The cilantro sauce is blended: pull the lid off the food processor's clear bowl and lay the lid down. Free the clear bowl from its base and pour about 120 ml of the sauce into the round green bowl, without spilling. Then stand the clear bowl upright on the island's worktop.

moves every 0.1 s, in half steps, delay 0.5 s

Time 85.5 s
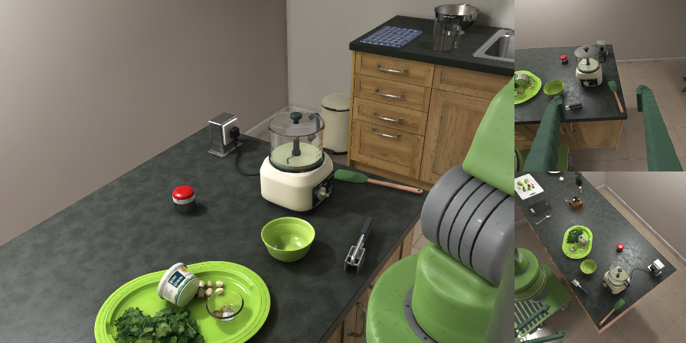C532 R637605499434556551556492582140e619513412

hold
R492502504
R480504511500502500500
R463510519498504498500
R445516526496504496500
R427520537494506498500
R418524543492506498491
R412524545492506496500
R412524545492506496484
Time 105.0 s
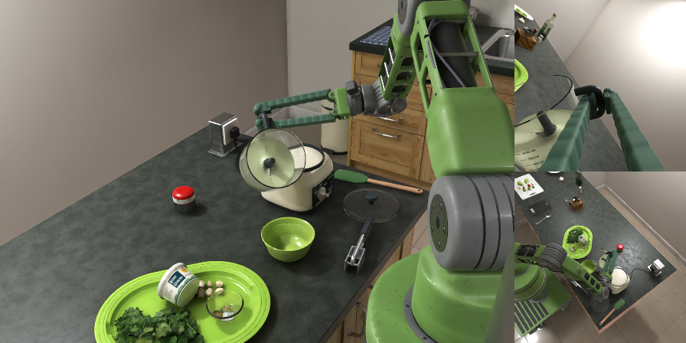C532 R497637536401510497490421561013e577555477

hold
R502498500498500498500
hold
hold
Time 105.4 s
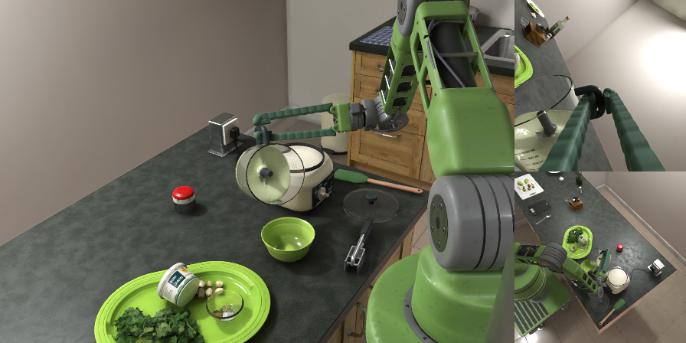C532 R497638528400505494493412547013e578556477

hold
hold
hold
hold
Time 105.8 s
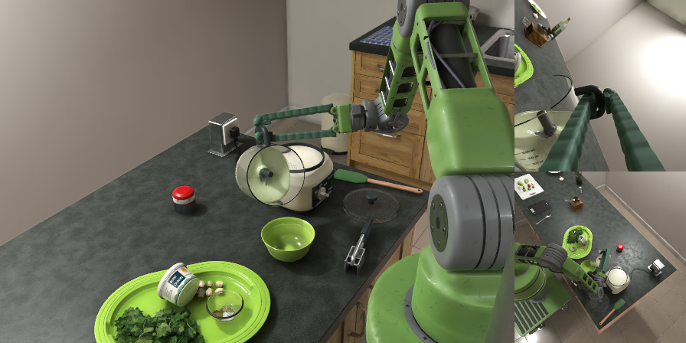C532 R497638528400505493492412547013e578556477

hold
hold
hold
R505494486508500504500
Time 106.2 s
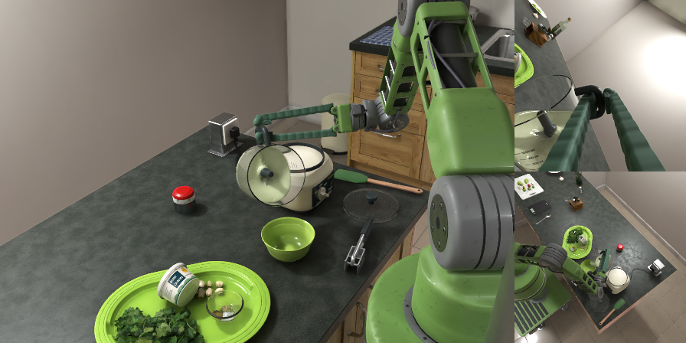C532 R497638528400505493492412547013e578556477

R511492472518500507500
R516490459524498509500
R518488449528496511500
R520492445531496513500
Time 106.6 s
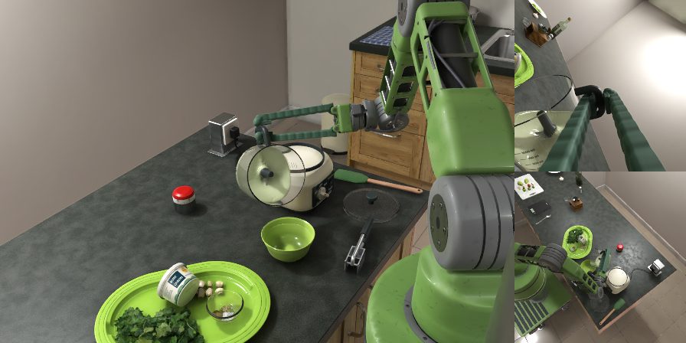C532 R497638528400505493492412547013e578556477

R524494443533496513500
R524496443533496513500
R522496445531496513500
R518500453526498511500
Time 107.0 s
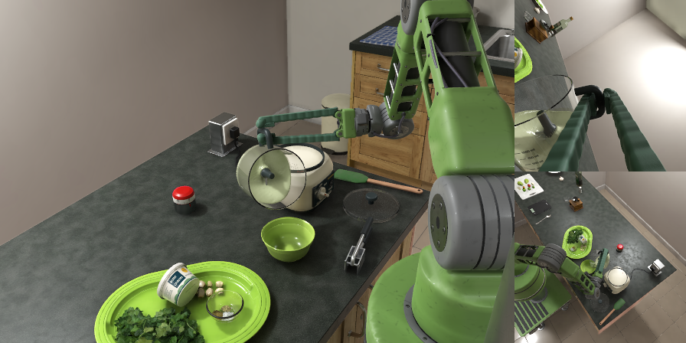C532 R500637521400500494498405533013e580554476

R514502459522498509500
R513500465520498507500
R511500472518498505500
R509500476514498505500
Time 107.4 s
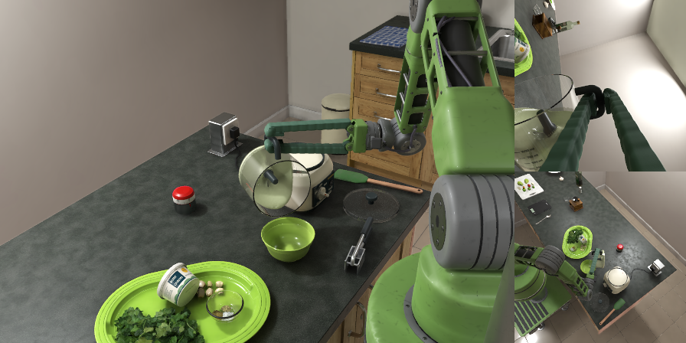C532 R505636507401491492509401505012e584554476

R509500480512498506500
R507500482512498506500
R507502482512500506500
R507502484512500506500
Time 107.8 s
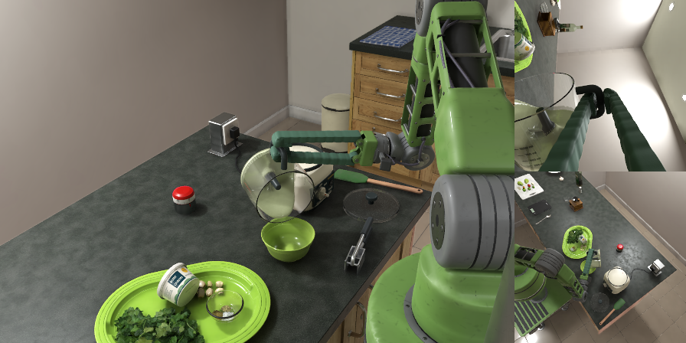C532 R508636499401487490514401490012e586556477

R505502484512500504500
R505502484512498504500
R505500484510498506500
R507500484510500506500
